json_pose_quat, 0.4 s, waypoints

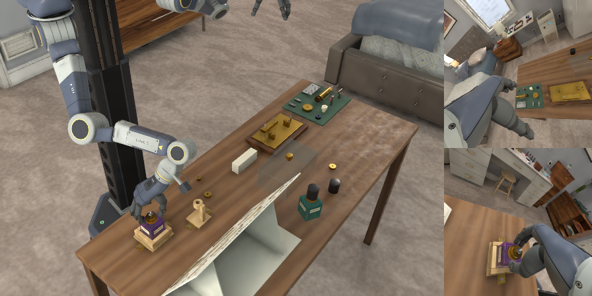R 525 -220 96, 0 0 -100, -31 -95 0, 39, tips 15 20 124, 24 74 125, 6 74 125, -10 40 64, -22 40 58. L 262 500 425, 0 0 -100, -82 -57 0, 96, tips 15 12 123, 21 -106 124, 4 -106 125, -13 -107 122, -28 -104 102. Base. Camera 1295 -602 1091, -57 49 -66, 65 76 0
{"right": {"position": [0.525, -0.220, 0.096], "rotation": [0.001, 0.988, -0.156, 0.002], "gripper": 0.039, "thumb": [0.015, 0.020, 0.124], "index": [0.024, 0.074, 0.125], "middle": [0.006, 0.074, 0.125], "ring": [-0.010, 0.040, 0.064], "little": [-0.022, 0.040, 0.058]}, "left": {"position": [0.262, 0.500, 0.425], "rotation": [0.000, 0.886, -0.463, 0.001], "gripper": 0.096, "thumb": [0.015, 0.012, 0.123], "index": [0.021, -0.106, 0.124], "middle": [0.004, -0.106, 0.125], "ring": [-0.013, -0.107, 0.122], "little": [-0.028, -0.104, 0.102]}, "base": [0.000, 0.000, 0.000]}

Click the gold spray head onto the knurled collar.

{"right": {"position": [0.525, -0.218, 0.128], "rotation": [-0.001, 0.990, -0.138, 0.004], "gripper": 0.031, "thumb": [0.015, 0.024, 0.124], "index": [0.024, 0.070, 0.125], "middle": [0.006, 0.069, 0.125], "ring": [-0.010, 0.040, 0.065], "little": [-0.021, 0.039, 0.060]}}
